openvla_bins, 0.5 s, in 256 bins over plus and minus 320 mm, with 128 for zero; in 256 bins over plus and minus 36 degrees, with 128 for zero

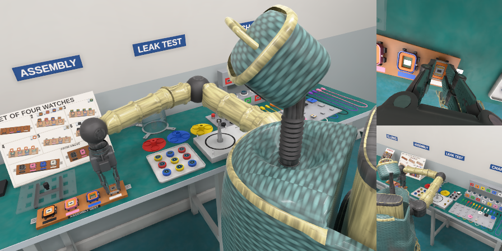R -284 216 987, 11 86 49, 91 -29 29, 26. Base. Camera 1459, -11 -87 -49

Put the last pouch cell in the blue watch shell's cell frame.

132 116 129 127 122 125 59 128 128 128
